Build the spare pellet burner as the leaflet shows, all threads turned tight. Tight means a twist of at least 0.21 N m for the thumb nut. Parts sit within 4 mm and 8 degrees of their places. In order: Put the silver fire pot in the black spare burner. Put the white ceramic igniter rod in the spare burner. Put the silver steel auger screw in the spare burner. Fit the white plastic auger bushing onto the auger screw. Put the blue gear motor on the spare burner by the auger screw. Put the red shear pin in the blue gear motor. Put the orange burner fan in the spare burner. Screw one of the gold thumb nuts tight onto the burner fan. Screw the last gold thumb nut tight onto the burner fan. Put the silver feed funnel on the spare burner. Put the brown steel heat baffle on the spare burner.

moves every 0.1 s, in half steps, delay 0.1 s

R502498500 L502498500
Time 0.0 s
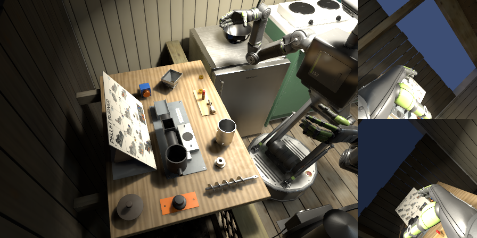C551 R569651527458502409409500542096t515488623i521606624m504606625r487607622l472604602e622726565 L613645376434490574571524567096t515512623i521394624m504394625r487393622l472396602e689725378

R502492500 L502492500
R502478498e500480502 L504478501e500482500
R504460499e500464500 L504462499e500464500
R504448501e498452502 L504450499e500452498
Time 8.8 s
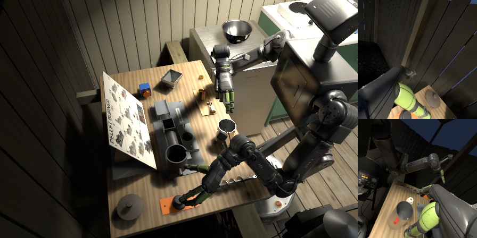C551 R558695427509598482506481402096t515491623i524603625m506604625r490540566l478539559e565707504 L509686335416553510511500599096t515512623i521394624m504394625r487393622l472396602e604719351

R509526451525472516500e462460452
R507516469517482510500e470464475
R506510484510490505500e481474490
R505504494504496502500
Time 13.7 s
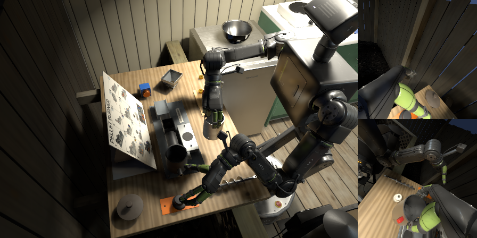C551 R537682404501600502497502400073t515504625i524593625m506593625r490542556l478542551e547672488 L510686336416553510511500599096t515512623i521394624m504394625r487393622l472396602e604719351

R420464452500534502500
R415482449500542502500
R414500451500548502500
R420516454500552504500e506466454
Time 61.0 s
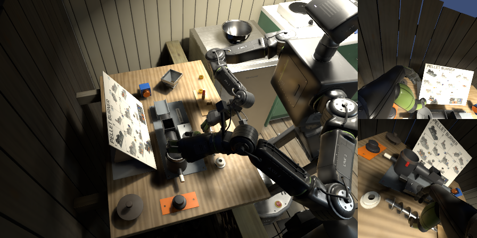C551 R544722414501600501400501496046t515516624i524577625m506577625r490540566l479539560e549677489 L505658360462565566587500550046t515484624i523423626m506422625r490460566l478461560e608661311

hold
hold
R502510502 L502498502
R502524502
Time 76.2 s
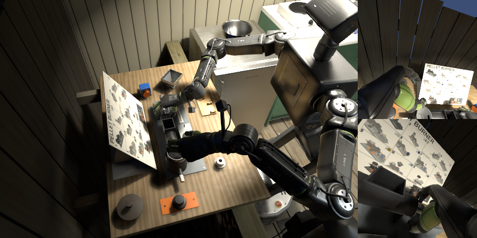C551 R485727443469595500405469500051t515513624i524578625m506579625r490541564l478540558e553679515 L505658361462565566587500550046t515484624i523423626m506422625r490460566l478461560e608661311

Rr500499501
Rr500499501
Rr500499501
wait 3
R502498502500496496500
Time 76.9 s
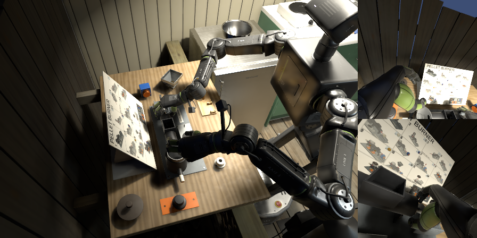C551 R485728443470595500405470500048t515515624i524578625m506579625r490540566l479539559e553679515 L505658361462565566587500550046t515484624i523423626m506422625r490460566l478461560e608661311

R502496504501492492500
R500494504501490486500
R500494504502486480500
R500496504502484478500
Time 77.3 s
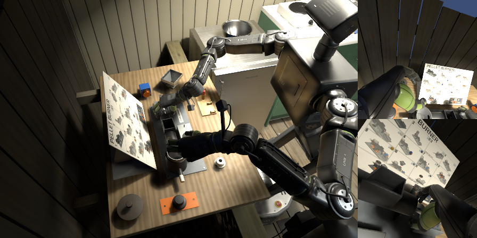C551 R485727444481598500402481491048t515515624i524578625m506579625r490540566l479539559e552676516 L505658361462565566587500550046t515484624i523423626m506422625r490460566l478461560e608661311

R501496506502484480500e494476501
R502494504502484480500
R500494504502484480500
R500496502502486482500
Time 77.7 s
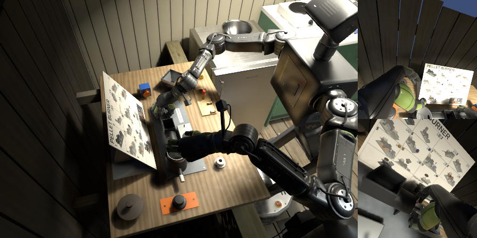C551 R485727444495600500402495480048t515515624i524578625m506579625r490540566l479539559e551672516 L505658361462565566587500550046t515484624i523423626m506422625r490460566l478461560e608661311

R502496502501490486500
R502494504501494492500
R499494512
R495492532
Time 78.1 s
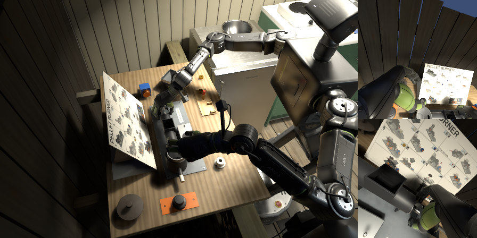C551 R485726445501600501403502475048t515515624i524578625m506579625r490540566l479539559e551670516 L505658361462565566587500550046t515484624i523423626m506422625r490460566l478461560e608661311

R489490553
R483492573
R480496582
R480498586e520494542
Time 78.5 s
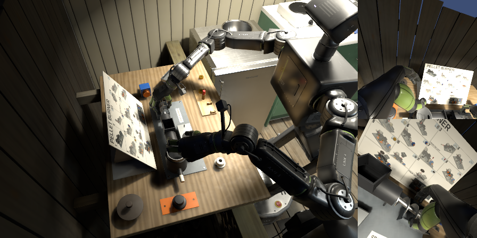C551 R481725459501600501403502475048t515515624i524578625m506579625r490540566l479539559e554670524 L505658361462565566587500550046t515484624i523423626m506422625r490460566l478461560e608661311

R480498584e518490538
R481502574e515494530
R486506563
R490506545
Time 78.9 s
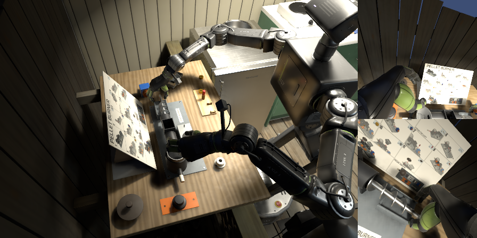C551 R476726476501600501403502475048t515515624i524578625m506579625r490540566l479539559e557669531 L505658361462565566587500550046t515484624i523423626m506422625r490460566l478461560e608662311

R493504529
R498502516
hold
hold
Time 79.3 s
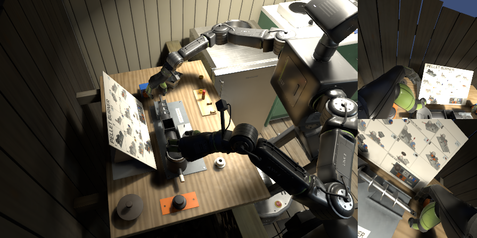C551 R475727479501600501403502475048t515515624i524578625m506579625r490540566l479539559e558669532 L505658361462565566587500550046t515484624i523423626m506422625r490460566l478461560e608662311

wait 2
R510504503488504499500t500505500i500495500m500495500
R518510506478506496500
R516508506482504496500t500505500m500495500
Rt500504500i500496500m500495500
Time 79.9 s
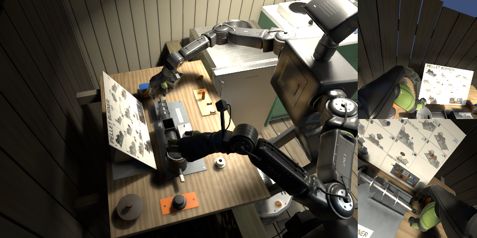C551 R477729479503600492403501478040t515519624i524574625m506574625r490540566l479539559e561671535 L505658361462565566587500550046t515484624i523423626m506422625r490460566l478461560e608662311

Rt500504500i500496500m500495500
Rt500504500i500496500m500495500
Rt500504500i500496500m500495500
Rt500505500i500496500m500495500
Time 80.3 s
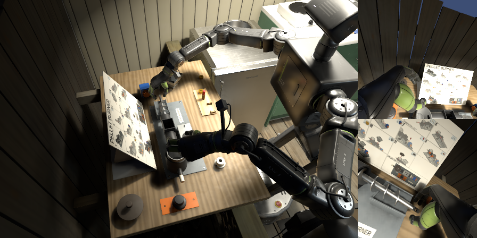C551 R478729479504599490402501478031t515523625i524570625m506569625r490540566l479539559e561671536 L505658361462565566587500550046t515484624i523423626m506422625r490460566l478461560e608662311

Rt500505500i500496500m500495500
Rt500505500i500496500m500495500
Rt500505500i500496500m500495500
Rt500505500i500496500m500495500
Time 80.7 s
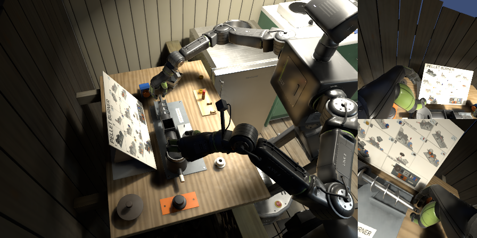C551 R478729479504599490403501478019t515529625i524565625m506562625r490540566l479539559e561671536 L505658361462565566587500550046t515484624i523423626m506422625r490460566l478461560e608662311

Rt500505500i500496500m500495500
Rt500505500i500496500m500495500
Rt500503500i500496500m500495500
Rt500500499i500495500m500500499
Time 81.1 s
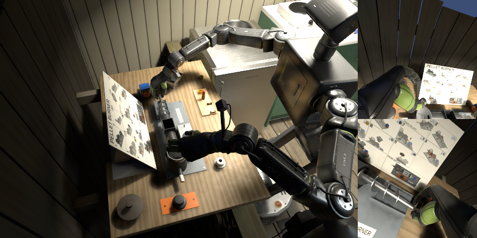C551 R478729479503599490403501478011t515533625i524560625m506558626r490540566l479539559e561671536 L505658361462565566587500550046t515484624i523423626m506422625r490460566l478461560e608662311

Rt500500499i500495500m500501499
Rt500503499i500499500m500498499
Rt500511498i499498499m500495499
Rt501517495i499496497m500492497r500500497l500500498
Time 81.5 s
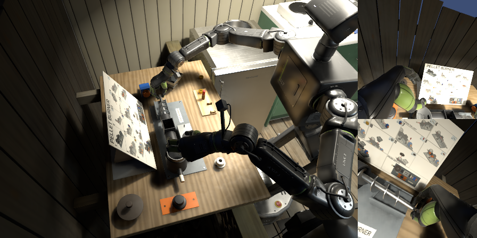C551 R478729479503599490402501478010t515532625i524557626m506557625r490540566l479539559e561671536 L505658361462565566587500550046t515484624i523423626m506422625r490460566l478461560e608662311

R502496500t502520494i498492497m500491496l501500497
Rr500500497
Rm499490495r500500497l501501497
Rt501517494r500500497
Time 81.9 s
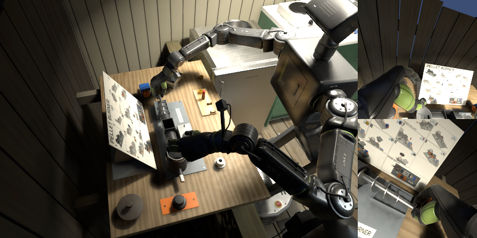C551 R478729479504599490403501478007t515535625i523558625m507557626r490540563l479539557e561671535 L505658361462565566587500550046t515484624i523423626m506422625r490460566l478461560e608662311

R502494500502500500500i499492497l500500498
R500490500504498500500r500500497l500500498
R498486498506498503500
R498484498508498503500r500501497l500501498
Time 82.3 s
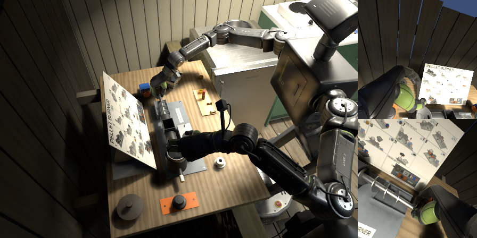C551 R477727479503600493403501477007t515535625i523557625m506556625r490540559l479540553e560670535 L505658361462565566587500550046t515484624i523423626m506422625r490460566l478461560e608662311

R498482498508498503500
R498482498508498501500
R498486500508498501500r499501499l500501499
R498488500506498503500
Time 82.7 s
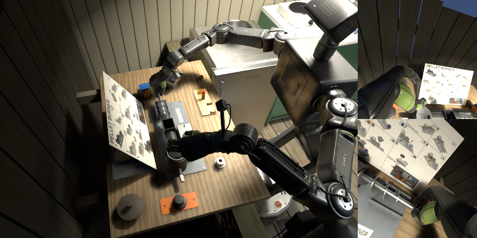C551 R476725478502600498403502476007t515535625i523557625m506556625r490541557l479540552e559669533 L505658361462565566587500550046t515484624i523423626m506422625r490460566l478461560e608662311

R500492500
Rr500502499l500501499
hold
hold
R504498496502500500500
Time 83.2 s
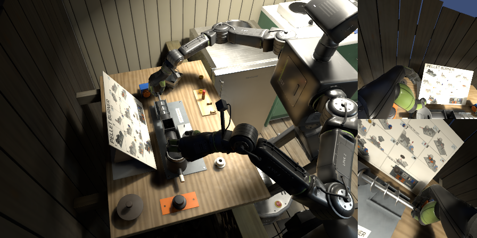C551 R476724478501600500403501475007t515535625i523557625m506557625r490543556l478542551e559668533 L505658361462565566587500550046t515484624i523423626m506422625r490460566l478461560e608662311

R507498493
R510496485
R510496477
R511496469
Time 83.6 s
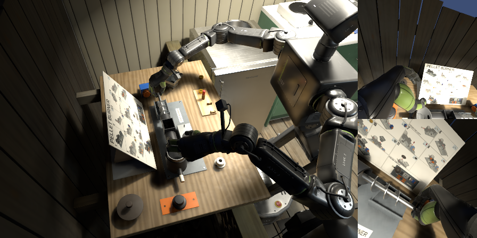C551 R477724476501600501403501475007t515535625i523557625m506556625r490543556l478542551e558668532 L505658361462565566587500550046t515484624i523423626m506422625r490460566l478461560e608662311

R511498465
R512498463500500498500e488498479
R512498459e486494477
R512496459
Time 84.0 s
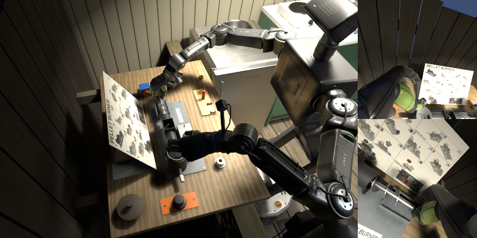C551 R479724467502600501403502475007t515535625i523557625m506556625r490543556l478542551e556668528 L505658361462565566587500550046t515484624i523423626m506422625r490460566l478461560e608661311

R512498461
R512496461
R514498459
R514498459
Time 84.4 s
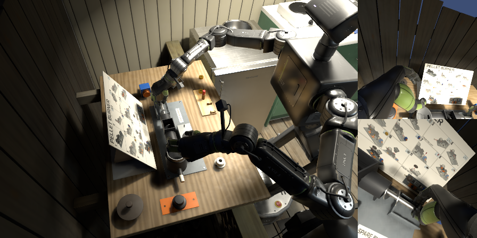C551 R481724459502600501403502475007t515535625i523557625m506556625r490543556l478542551e554668524 L505658361462565566587500550046t515484624i523423626m506422625r490460566l478461560e608661311

R512496461
R512498461
R512498463
R511498469
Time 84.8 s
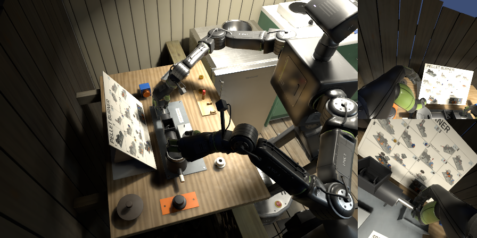C551 R483724451502600501403502475007t515535625i523557625m506556625r490543556l478542551e552669519 L505658361462565566587500550046t515484624i523423626m506422625r490460566l478461560e608661311

R511498473
R508498483
R505498486
hold
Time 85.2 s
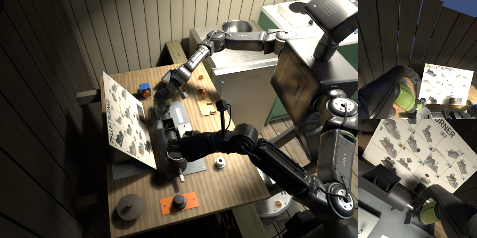C551 R485724446502600501403502475007t515535625i523557625m506556625r490543556l478542551e551670516 L505658361462565566587500550046t515484624i523423626m506422625r490460566l478461560e608661311

Rt502517494m499489494
hold
hold
Rt501509498i500496499m500495498
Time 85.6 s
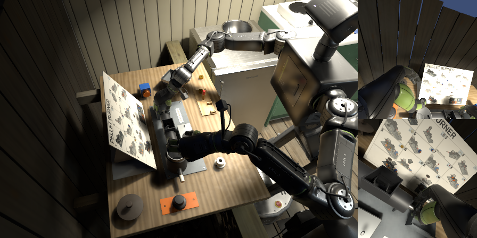C551 R485724446502600501403502475007t515535625i523557625m506556625r490543556l478542551e551670516 L505658361462565566587500550046t515484624i523423626m506422625r490460566l478461560e608661311

Rt500501500i500501500m501500500
Rt500498500i500502500m500502500
Rt500496500i500504500m500504500
Rt500491499i500510500m500512500r500499502l500499501
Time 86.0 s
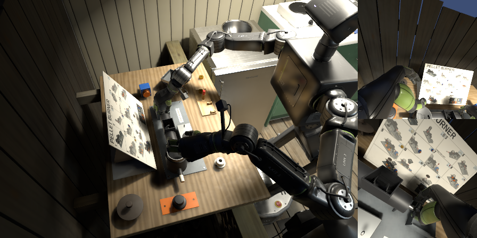C551 R485724445502600501403502475012t515532625i524560625m506558625r490543556l478542551e551670516 L505658361462565566587500550046t515484624i523423626m506422625r490460566l478461560e608661311

Rt500490499i500510500m500512500r500497504l501497503
Rt500494500m500508500r500499505l500499504
Rt500498500r500499503l500499503
Rr500501504l501499505
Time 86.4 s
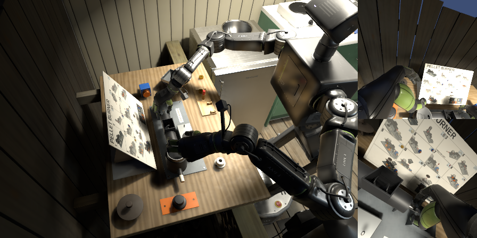C551 R485724445502600501403502475031t515523624i524569625m506569625r490541560l478540554e551670516 L505658361462565566587500550046t515484624i523423626m506422625r490460566l478461560e608661311

hold
Rr500501503l501499504
Rr500500502
hold
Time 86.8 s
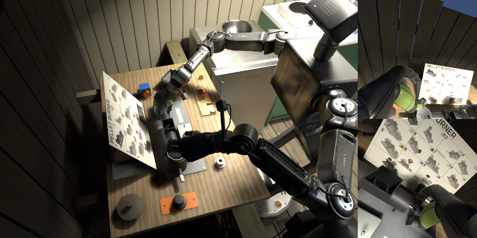C551 R485724445502600501403502475030t515524624i524569625m506569625r490542565l479539559e551670516 L505658361462565566587500550046t515484624i523423626m506422625r490460566l478461560e608661311

Rr500499501
R502494500
R502488500r500499501
R504478502
R504468502e498480502
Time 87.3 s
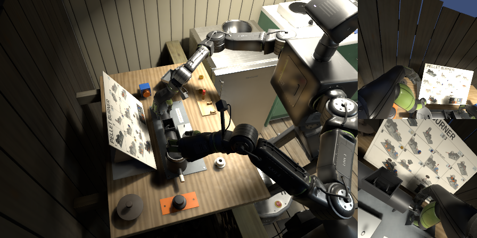C551 R485721445502600501403502475030t515524624i524569625m506569625r490541566l479539559e551669516 L505658361462565566587500550046t515484624i523423626m506422625r490460566l478461560e608661311

R502464502
R502470502
R502480502
hold
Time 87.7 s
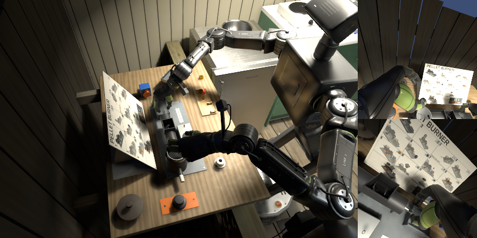C551 R485716445502600501403502475030t515524624i524569625m506569625r490540566l479539559e550665516 L505658361462565566587500550046t515484624i523423626m506422625r490460566l478461560e608661311

hold
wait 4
R502500502
hold
hold
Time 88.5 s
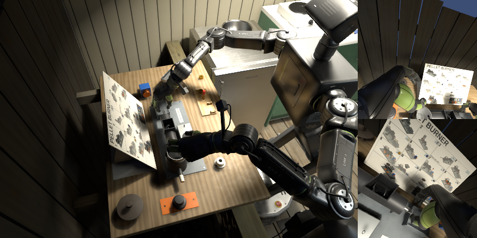C551 R485716445502600501403502475030t515524624i524569625m506569625r490540566l479539559e550665516 L505658361462565566587500550046t515484624i523423626m506422625r490460566l478461560e608661311

hold
Rt500499500i500502500m500499500
Rt500492502i499511502m499491494
Rt500479502i496523502m499478478
Rt500470499i494529499m500478463
Rt500472497i493525496m501487461
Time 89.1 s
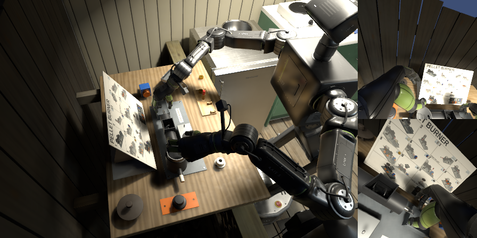C551 R485716445502600501403502475050t515505626i520592627m505548603r490540566l479539559e550665516 L505658361462565566587500550046t515484624i523423626m506422625r490460566l478461560e608661311

Ri495514496
Rm501498489
Rm500498494
hold
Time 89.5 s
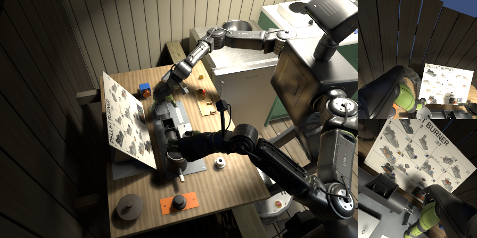C551 R485716445502600501403502475072t515488623i515605624m506544577r490540566l479539559e550665516 L505658361462565566587500550046t515484624i523423626m506422625r490460566l478461560e608661311

hold
Rm500500499
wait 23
R508486499496500500500t501515502i500483502
R517474492492500499500t501517502i500482502
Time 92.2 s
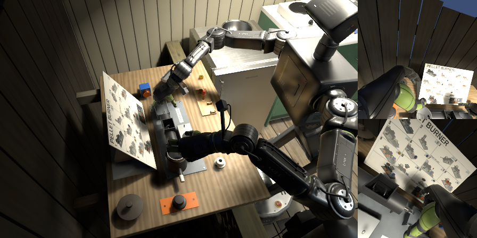C551 R485715445502600500403502475067t515490624i515602624m506544575r490540566l479539559e550665517 L505658361462565566587500550046t515484624i523423626m506422625r490460566l478461560e608661311

R530456481484500496500t500515501i500484501
R545446468478500494500t500510500i500490500
R560450458473500493500t500504500i500495500
R574464447469500493500t500505500i500496500
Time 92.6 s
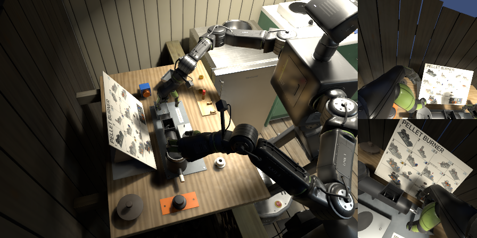C551 R494706438505599485403502475041t515507625i515584625m506544575r490540566l479539559e552664520 L505658361462565566587500550046t515484624i523423626m506422625r490460566l478461560e608661311

R582482440465500491500t500502500e507518511
R585494436465500491500t500507500i500493500m500500498r500500499l500501499e507524509
R587500434465500491500t500499500i500498500m500500499r500500501l500501500
R589502434465500491500t500506499i500493499m500500499r500500499l500501499
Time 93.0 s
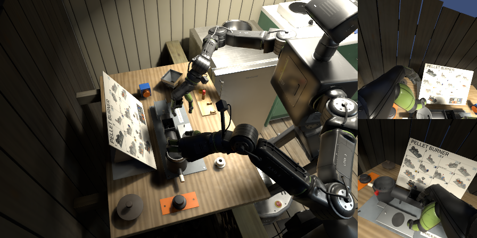C551 R514703421512590458403502475035t515511625i515579625m506544573r490540566l479539559e553669522 L505658361462565566587500550046t515484624i523423626m506422625r490460566l478461560e608661311

R589500434465500491500t500499500i500504500m500500501r500500501l500500501
R589502434465500493500
R585508436465498493500
R580518440467498491500
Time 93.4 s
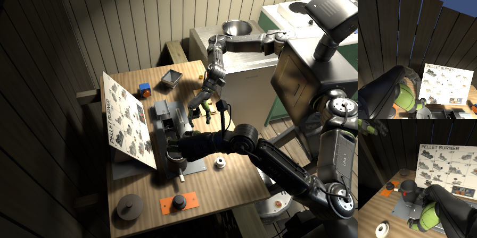C551 R531704408517577439403501474036t515511625i515582625m506544574r490540566l479539560e555681520 L505658361462565566587500550046t515484624i523423626m506422625r490460566l478461560e608661311

R570538447469500491500e524574480
R558560457473500493500e536580483
R545576468478500496500e545582488
R534580477482500496500e547574493
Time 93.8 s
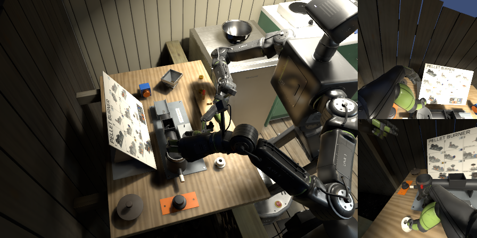C551 R544715398521563425403501474037t515511625i515582625m506544574r490540566l479539560e563698516 L505658361462565566587500550046t515484624i523423626m506422625r490460566l478461560e608661311

R523562486488500497500
R515538493492500499500
R506514499
hold
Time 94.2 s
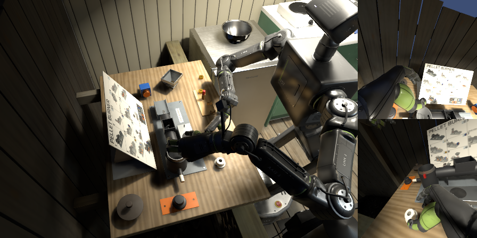C551 R547725395522557421403501474037t515511625i515582625m506544574r490540566l479539560e569706516 L505658361462565566587500550046t515484624i523423626m506422625r490460566l478461560e608662311

R502498502
hold
R502498502
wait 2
R502506496
R505518486
R508534475500500498500
